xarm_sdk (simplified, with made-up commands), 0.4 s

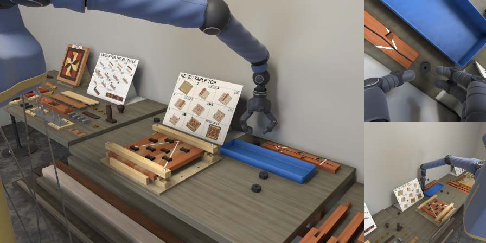R 737 -831 67, -1 1 -100, -18 98 1, 42, tips 0 -34 161, 15 31 160, -15 31 160. Base. Camera -776 -993 724, 88 31 -37, 32 -95 -2
arm.set_servo_cartesian([736.6, -831.3, 66.6, 179.4, -0.5, -169.4])
arm.set_gripper_position(234)
arm.move_thumb(0.0, -33.6, 161.4)
arm.move_index(15.2, 30.9, 160.0)
arm.move_middle(-15.2, 30.6, 160.0)
base.move(0.0, 0.0, 0.0)

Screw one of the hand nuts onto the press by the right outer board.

arm.set_servo_cartesian([736.9, -832.6, 34.4, 180.2, -0.2, -169.5])
arm.set_gripper_position(227)
arm.move_thumb(0.0, -33.3, 158.0)
arm.move_index(15.2, 30.4, 160.1)
arm.move_middle(-15.2, 30.1, 160.1)
